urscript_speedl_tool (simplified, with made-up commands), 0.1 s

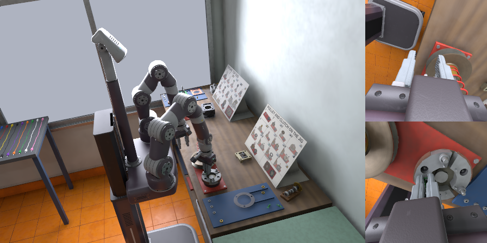R 9 1118 1257, -1 100 -1, 76 0 -65, 8. L -116 1058 1437, 1 100 0, 93 -1 37, 39. Base. Camera 1188, -6 53 85, 99 11 0

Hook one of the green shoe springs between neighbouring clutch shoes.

right: speedl(in_tool([0.000, 0.000, 0.000, 0.00, 0.00, 0.00]), a=5)
right: rq_move(194)
left: speedl(in_tool([0.000, 0.000, 0.000, 0.00, 0.00, 0.00]), a=5)
left: rq_move(148)
set_base([0.000, 0.000, 0.00])
